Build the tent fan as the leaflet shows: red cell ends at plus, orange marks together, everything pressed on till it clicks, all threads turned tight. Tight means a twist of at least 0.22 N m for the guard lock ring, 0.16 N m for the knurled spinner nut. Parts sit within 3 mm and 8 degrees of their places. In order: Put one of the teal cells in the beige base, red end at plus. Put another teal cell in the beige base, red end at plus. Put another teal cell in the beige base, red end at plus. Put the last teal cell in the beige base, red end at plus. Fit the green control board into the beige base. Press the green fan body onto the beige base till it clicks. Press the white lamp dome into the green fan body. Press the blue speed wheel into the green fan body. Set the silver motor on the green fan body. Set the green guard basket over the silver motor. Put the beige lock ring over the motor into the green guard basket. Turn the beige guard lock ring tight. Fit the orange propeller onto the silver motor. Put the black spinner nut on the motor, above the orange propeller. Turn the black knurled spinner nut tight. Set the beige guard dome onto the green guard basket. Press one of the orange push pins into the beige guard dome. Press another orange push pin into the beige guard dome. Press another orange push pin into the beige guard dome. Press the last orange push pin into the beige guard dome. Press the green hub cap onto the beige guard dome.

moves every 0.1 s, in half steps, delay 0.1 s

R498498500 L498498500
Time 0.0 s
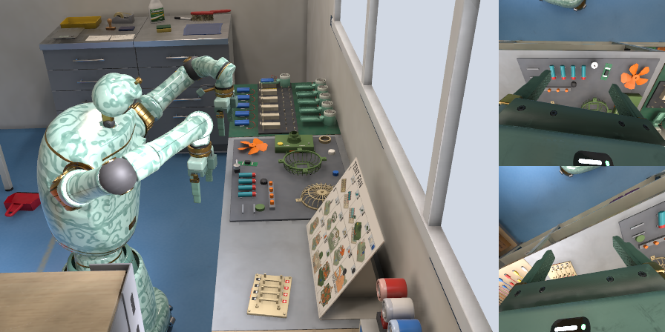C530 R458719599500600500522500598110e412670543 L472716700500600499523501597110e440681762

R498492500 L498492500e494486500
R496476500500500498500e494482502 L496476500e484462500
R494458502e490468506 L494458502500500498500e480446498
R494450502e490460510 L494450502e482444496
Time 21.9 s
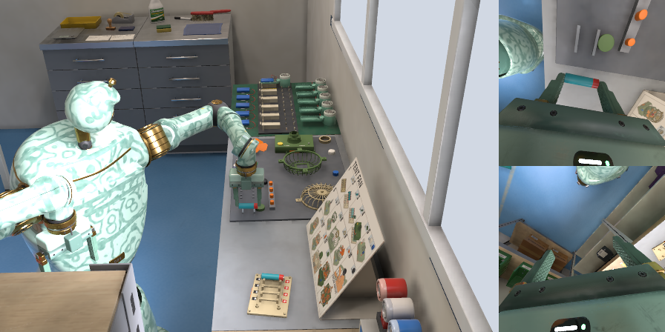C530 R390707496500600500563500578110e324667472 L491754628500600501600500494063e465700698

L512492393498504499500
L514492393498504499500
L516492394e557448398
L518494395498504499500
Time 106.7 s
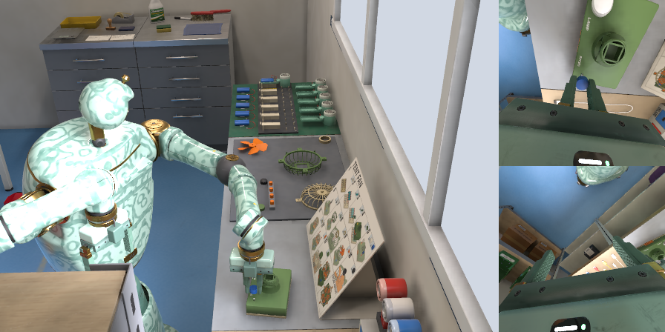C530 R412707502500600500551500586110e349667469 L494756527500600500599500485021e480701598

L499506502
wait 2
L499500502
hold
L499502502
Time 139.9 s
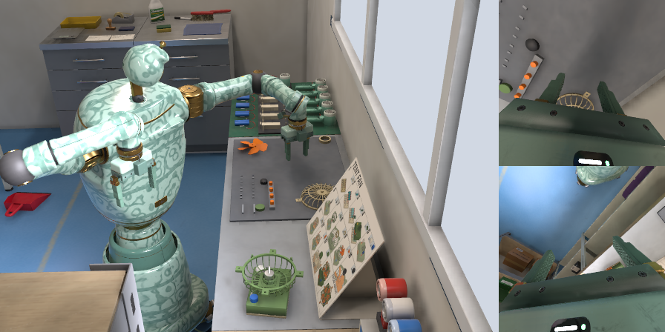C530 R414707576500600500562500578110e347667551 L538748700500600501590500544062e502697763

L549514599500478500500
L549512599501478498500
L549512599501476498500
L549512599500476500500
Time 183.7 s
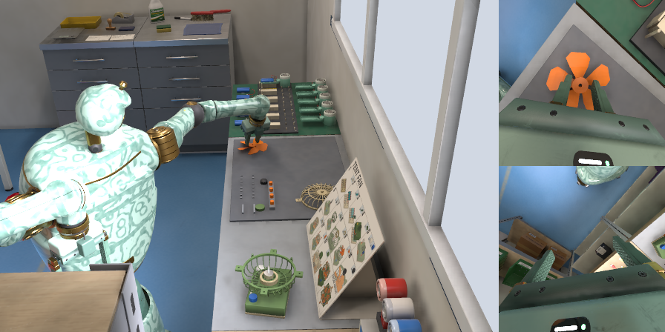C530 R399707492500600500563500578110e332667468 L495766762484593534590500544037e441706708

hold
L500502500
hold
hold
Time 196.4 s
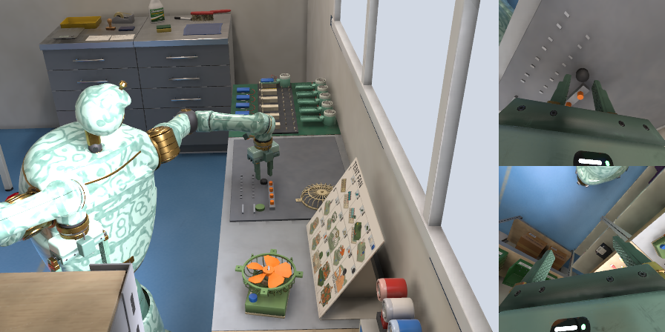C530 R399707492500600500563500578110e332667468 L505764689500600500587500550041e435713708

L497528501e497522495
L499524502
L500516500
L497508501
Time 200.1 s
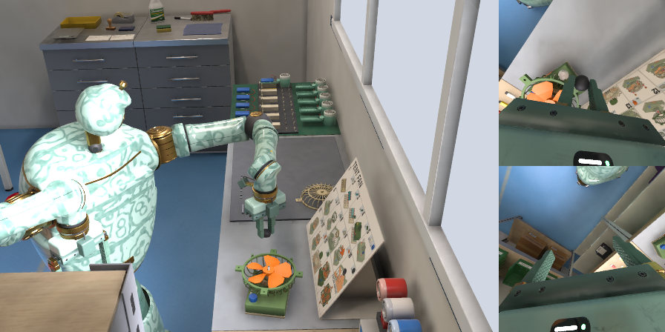C530 R399707492500600500563500578110e332667468 L504740568499600500584500555026e501688643

L503494394498498499500
L504498399
L505506422
L503512455
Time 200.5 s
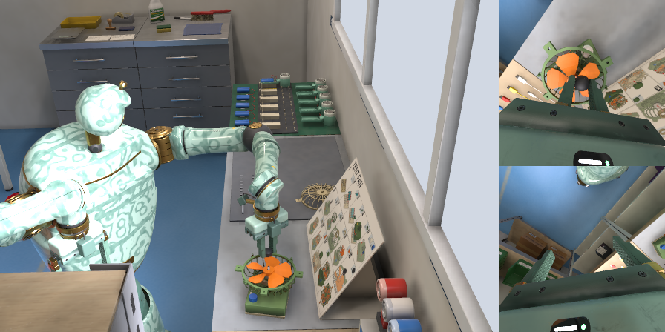C530 R399707492500600500563500578110e332667468 L504739546499600501583500556026e500687620

L503512482
L504508495
hold
hold
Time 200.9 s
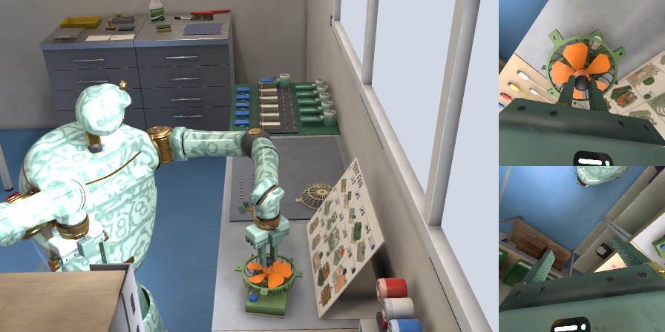C530 R399707492500600500563500578110e332667468 L505742541499600500583501556026e499688614

hold
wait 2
L499506502
L499512502502500501500
L499516502
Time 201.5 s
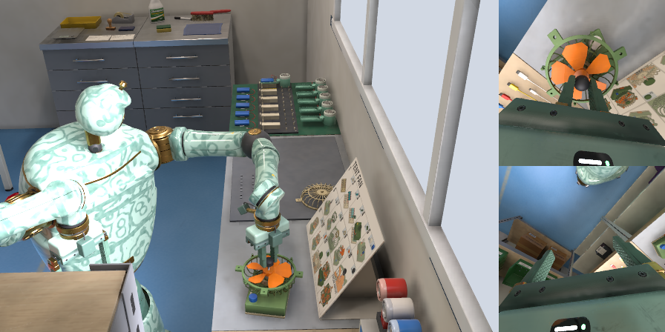C530 R399707492500600500563500578110e332667468 L505743541499600500583500556026e499689614

L500516500
L500514500
L499512502
hold
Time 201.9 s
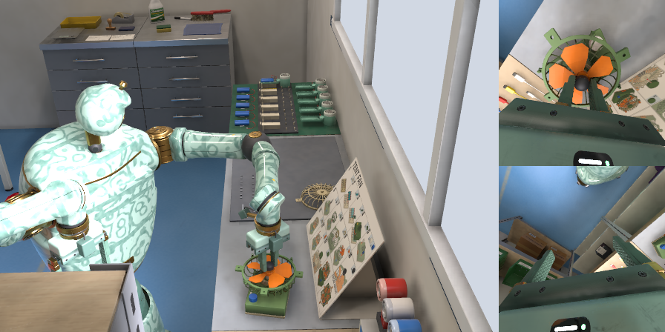C530 R399707492500600500563500578110e332667468 L505746541499600501583500556026e499691613

hold
hold
L499502502501526498500
L499502502501556498500
L499504502502582501500
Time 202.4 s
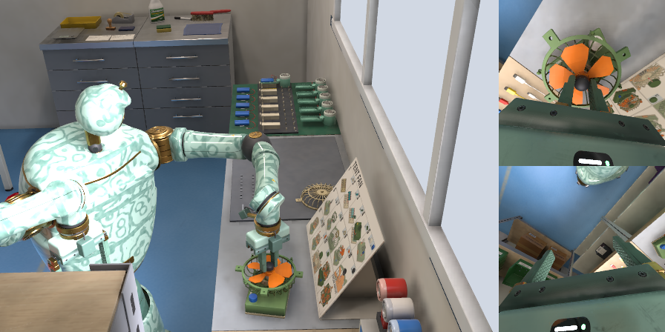C530 R399707492500600500563500578110e332667468 L505746541500600500587500550026e499691613

L500504500502598501500
L500504500502606501500
L500502500502608501500
L499502502502608501500
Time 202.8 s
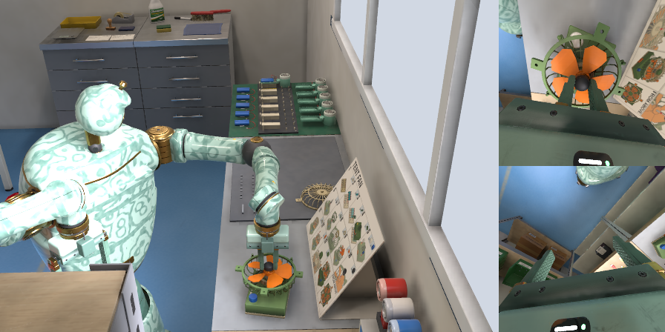C530 R399707492500600500563500578110e332667468 L505746541500600501599500484026e500696613

L499504502500608500500
L500502500500608500500
L500502500502608501500
L500502500503608499500
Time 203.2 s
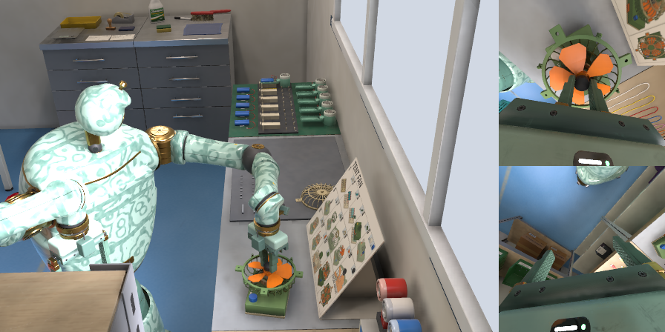C530 R399707492500600500563500578110e332667468 L505746541501600500557500418026e499702613

L500502500501608498500e494538494
L500502500500608500500
L500502500502608501500
L500502500502608501500
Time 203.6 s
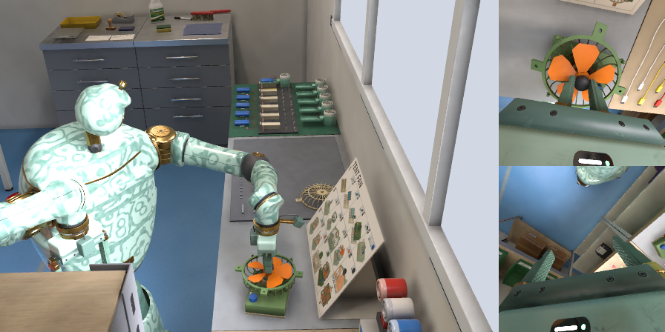C530 R399707492500600500563500578110e332667468 L505746541501600500481500402026e498709612

L500502500500608500500
L498502499500608500500
L498502499501608498500e495518496
L498502499500608500500e498508499
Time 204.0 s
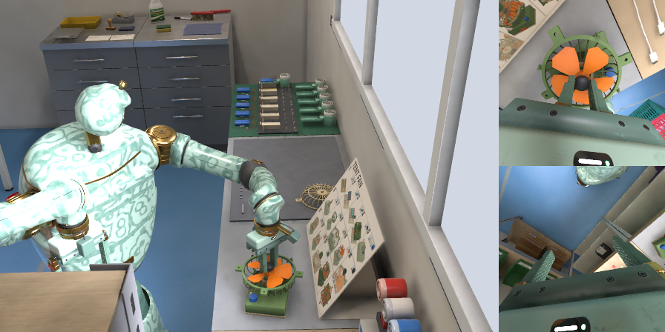C530 R399707492500600500563500578110e332667468 L505746541500600499416500445026e496714610

L500504500500600500500e501500503
L500504500500564500500
hold
hold
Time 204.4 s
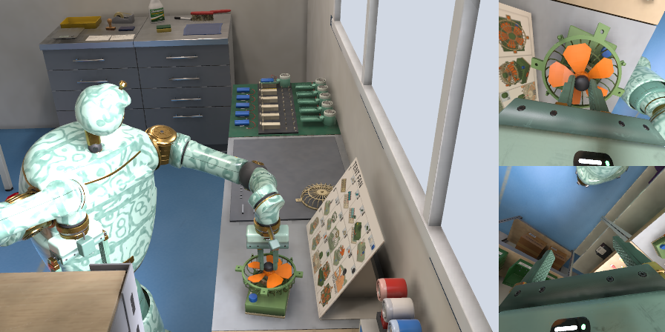C530 R398707492500600500563500578110e332667468 L505746541500600499400500508026e497714610

hold
L500502500500502500510
hold
hold
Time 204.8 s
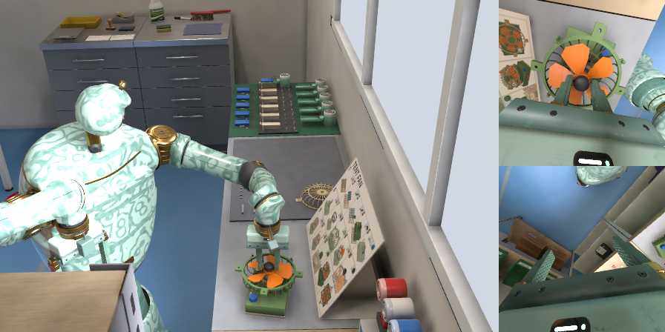C530 R399707492500600500563500578110e332667468 L505747541499600499401500511036e497714610

hold
L497498501501486498500
L500498500501462498500
L502498501498434499500
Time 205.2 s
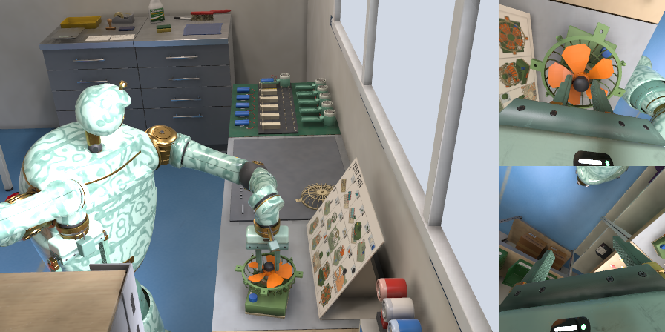C530 R399707492500600500563500578110e332667468 L505747541500600500400500503036e497714610

L501498503498412499500
L499496502498402499500
L497496501498400499500
L499498502498398499500
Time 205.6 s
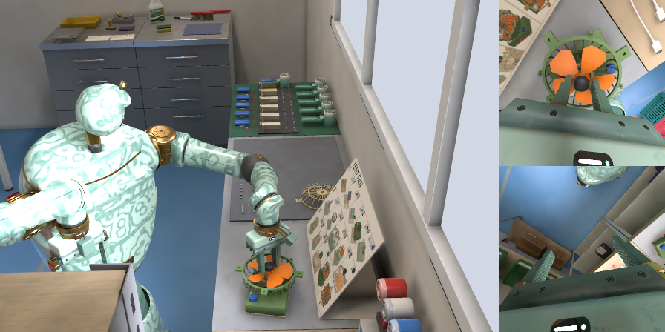C530 R399707492500600500563500578110e332667468 L505747541501600499419500441036e498709612

L499498502497398501500
L499498502497398501500
L499498502500398500500
L499500502500398500500
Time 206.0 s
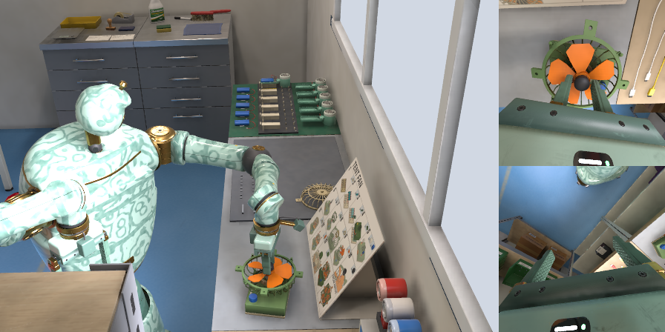C530 R399707492500600500563500578110e332667468 L505747541501600499483500401036e499703613

L500500500498398499500
L499498502498398499500
L499498502500398500500
L499498502500398500500
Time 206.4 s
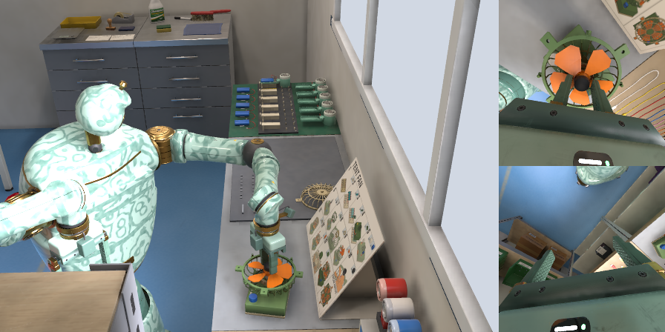C530 R399707492500600500563500578110e332667468 L505747542501600500556500417036e500697613

L497498501498398499500
L497498501498398499500
L499498502498398499500
L500500500498398499500
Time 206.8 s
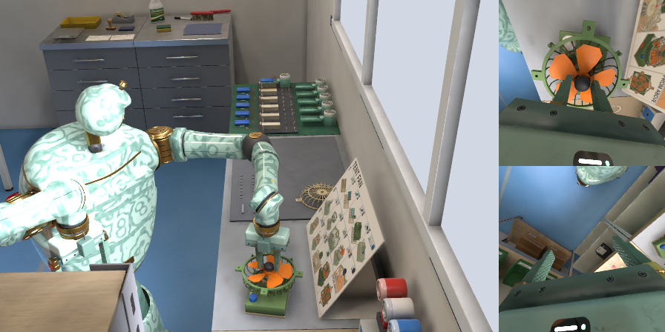C530 R399707492500600500563500578110e332667468 L505746542501600501598500480036e499691613

L498500499497398501500
L497498501499398502500
L499498502500398500500
L500498500498398499500
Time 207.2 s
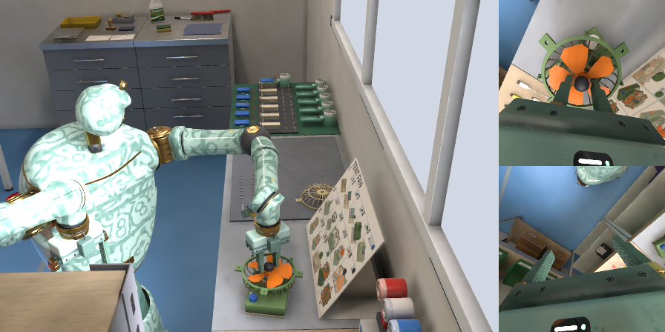C530 R399707492500600500563500578110e332667468 L505747542499600501584500554036e499686613

L498498499498398499500
L498498499498398499500
L500498500498398499500
L499500502500398500500
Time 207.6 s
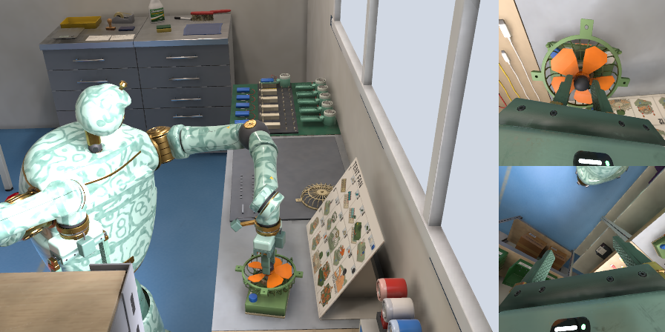C530 R399707492500600500563500578110e332667468 L505746541500600500523500597036e498680612

L499498502500398500500
L500498500498420499500
L498498499498462499500
L498500499500490500500
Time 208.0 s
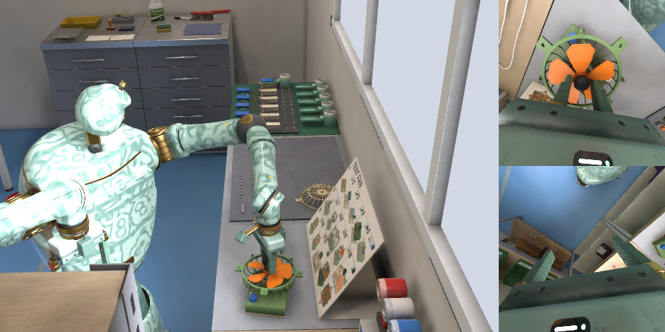C530 R399707492500600500563500578110e332667468 L505746541500600500460500592036e496675611

hold
L499500502
L499498502500502500464
hold
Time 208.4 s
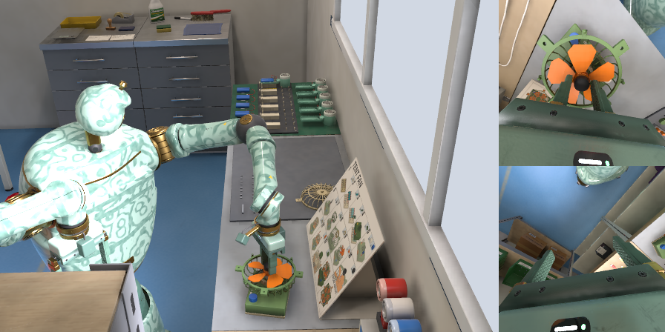C530 R399707492500600500563500578110e332667468 L505747541499600500459500591036e496675611

hold
hold
L500498500500514500500
L500500500500538500500
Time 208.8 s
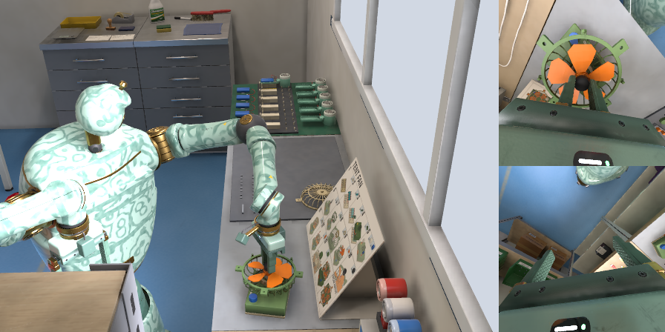C530 R399707492500600500563500578110e332667468 L505747541499600500461500592025e496675611

L499500502500564500500
L499500502500586500500
L499502502500598500500
L497502501502602501500
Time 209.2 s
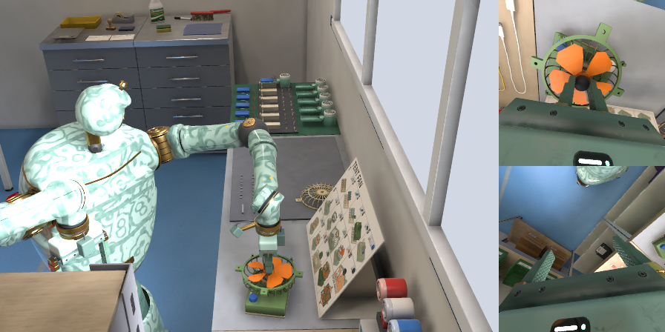C530 R399707492500600500563500578110e332667468 L505747541500600500513500599025e497678612

L497502501502602501500
L499502502501602503500e504522499
L499502502501602503500
L499502502502602501500
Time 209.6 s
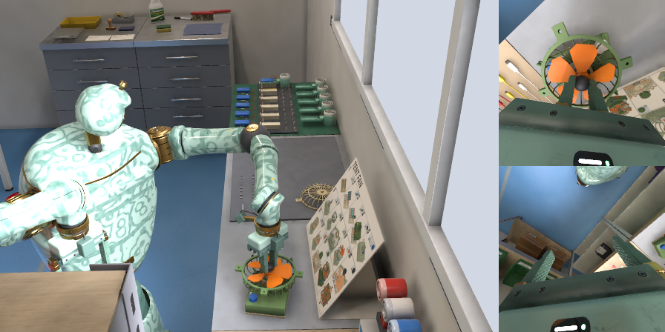C530 R399707492500600500563500578110e332667468 L505747541500600500578500563025e499684613

L499502502502602501500
L499502502502604501500
L499502502502604501500
L499502502502602501500
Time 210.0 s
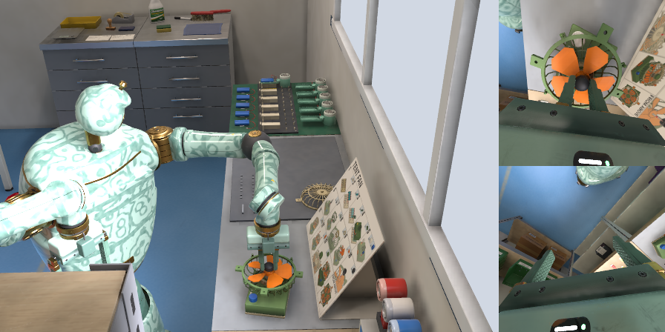C530 R399707492500600500563500578110e332667468 L505747541500600500600500491025e499690613

L499502502503602499500
L499502502503602499500
L499502502502602501500
L499502502502602501500
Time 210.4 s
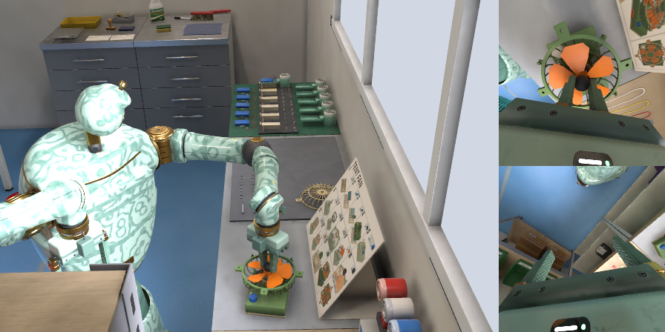C530 R399707492500600500563500578110e332667468 L505747541501600500565499424025e500695613

L499502502503602499500
L499502502503604499500
L500502500503604499500
L500502500502602501500
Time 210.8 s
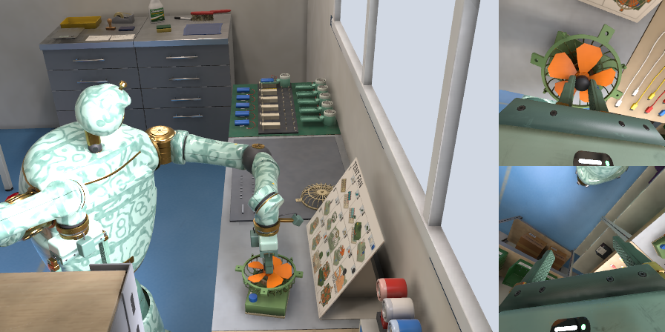C530 R399707492500600500563500578110e332667468 L505747541501600499494500400025e499701613

L500502500502602501500
L500502500501602498500
L500502500501602498500
L500502500501602498500
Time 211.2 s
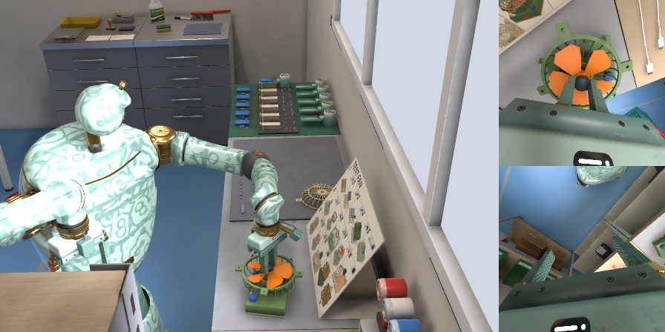C530 R399707492500600500563500578110e332667468 L505747541500600499426500432025e499707612

L500502500500604500500
L500502500500604500500
L500502500501580498500
L500502500501538498500
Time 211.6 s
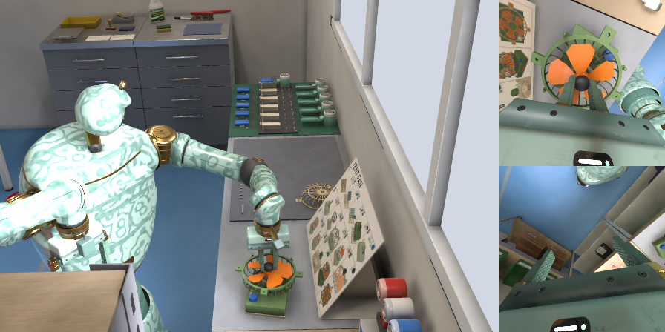C530 R399707492500600500563500578110e332667468 L505747541500600499400500501025e497712611

hold
hold
L500502500500500500510
hold
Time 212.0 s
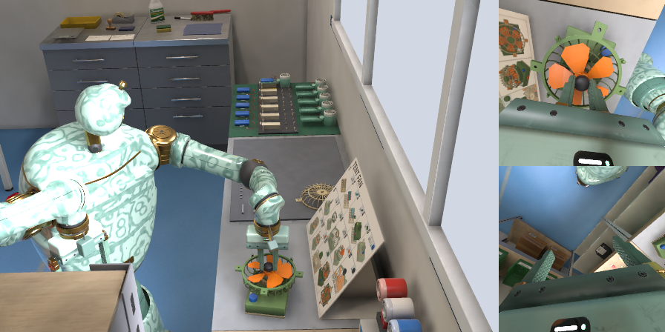C530 R399707492500600500563500578110e332667468 L505747541500600499401500511025e497713611

hold
hold
L498498499501494498500
L498498499501474498500e500500500
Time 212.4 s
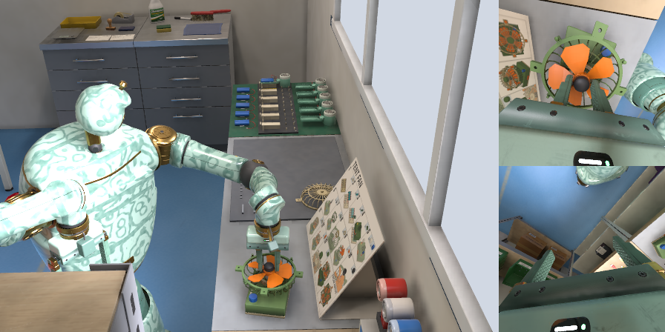C530 R399707492500600500563500578110e332667468 L505747541500600499401500510035e497713611

L500498500498448499500
L500498500498424499500
L499496502498406499500
L499496502498400499500
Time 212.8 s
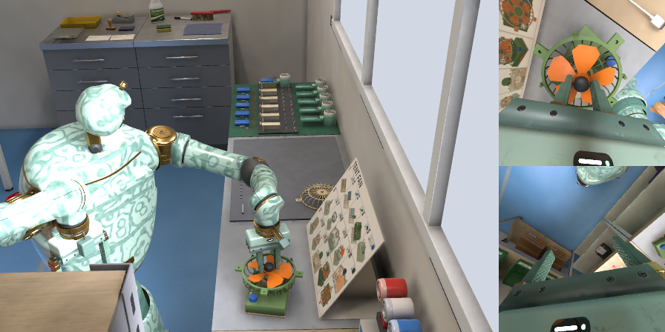C530 R399707492500600500563500578110e332667468 L505747541501600499406500467035e498711611

L501498503498398499500
L501498503500398500500
L499498502499398502500
L499498502498398499500
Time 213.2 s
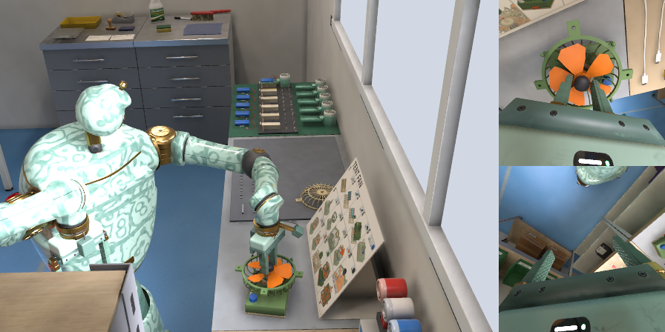C530 R399707492500600500563500578110e332667468 L505747541501600500455500411035e499705613

L499498502498398499500
L499498502498398499500
L499500502498398499500
L497500501500398500500
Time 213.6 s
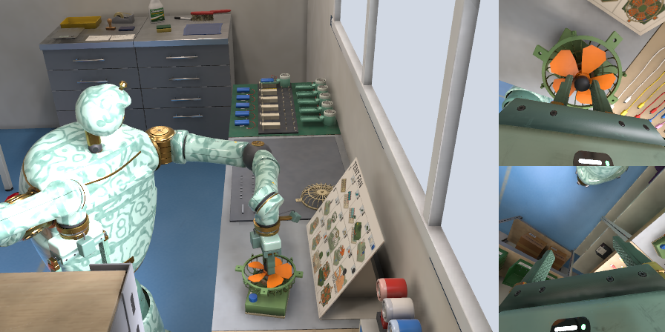C530 R399707492500600500563500578110e332667468 L505747542501600500530500405035e500699613

L498498499500398500500
L498498499498398499500
L499498502498398499500
L499498502498398499500
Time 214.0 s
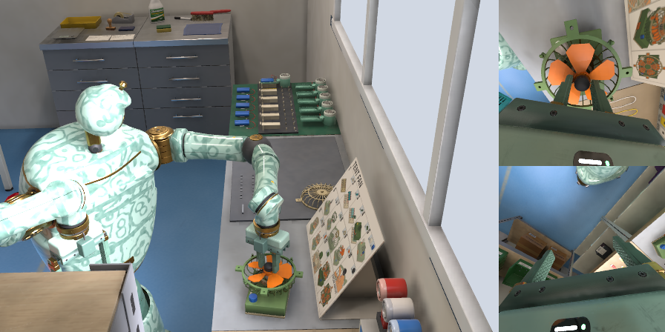C530 R399707492500600500563500578110e332667468 L505747541501600501588500453035e500693613

L497498501497398501500
L497498501497398501500
L500498500500398500500
L498500499500398500500
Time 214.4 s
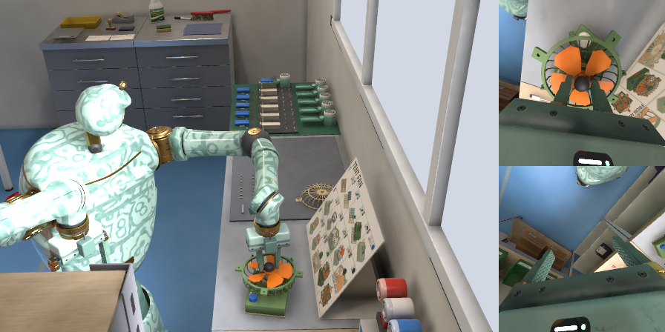C530 R399707492500600500563500578110e332667468 L505747542500600500596500527035e499688614

L498500499498398499500
L499498502498398499500
L499498502498398499500
L498498499498398499500
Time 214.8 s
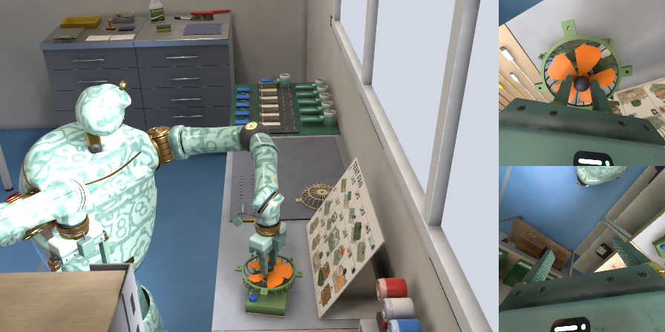C530 R399707492500600500563500578110e332667468 L505747542499600500550500587035e498682613

L498498499500398500500
L500498500500396500500
L502498501498404499500
L499498502498440499500
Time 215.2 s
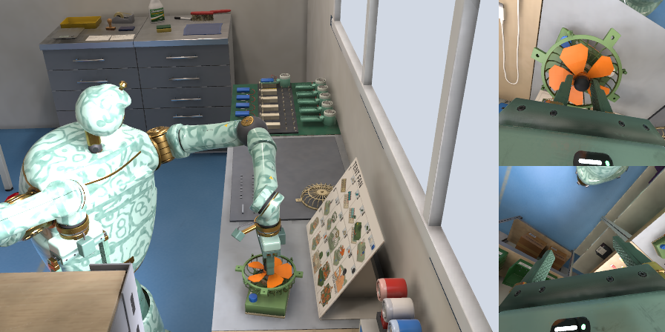C530 R399707492500600500563500578110e332667468 L505747541499600500476500597035e497677611

hold
hold
hold
L500500500500500500465
hold
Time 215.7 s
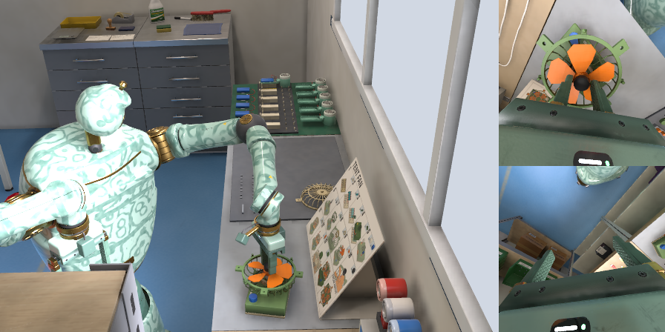C530 R399707492500600500563500578110e332667468 L505747541499600500459500591035e496675611

hold
hold
L497500501500514500500
L497500501500538500500
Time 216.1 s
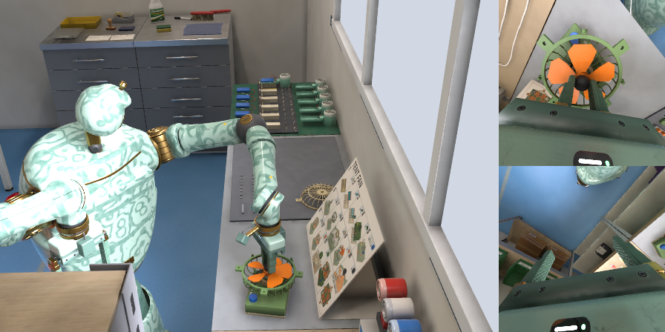C530 R399707492500600500563500578110e332667468 L505747541499600500459500591026e496675611

L497500501500566500500
L497502501502588501500
L497502501501598503500
L499502502501602503500e506522502
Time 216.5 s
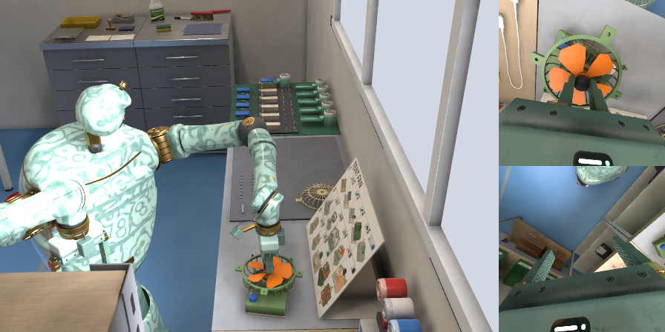C530 R399707492500600500563500578110e332667468 L505747541500600500503500600026e497678612

L499502502501602503500
L497504501502602501500
L497504501502602501500
L499504502502602501500
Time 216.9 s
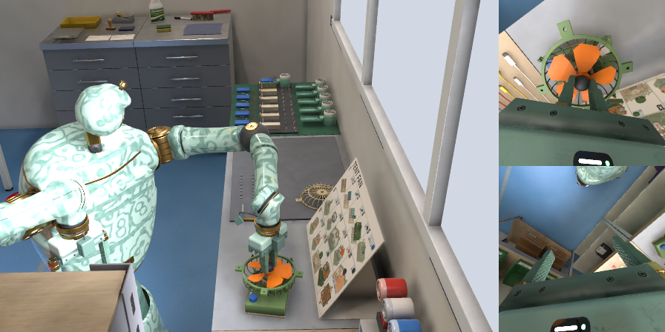C530 R399707492500600500563500578110e332667468 L505747541500600500571500570026e498683613

L499504504502604501500
L499504504502604501500
L499504502504602501500
L499504502504602501500
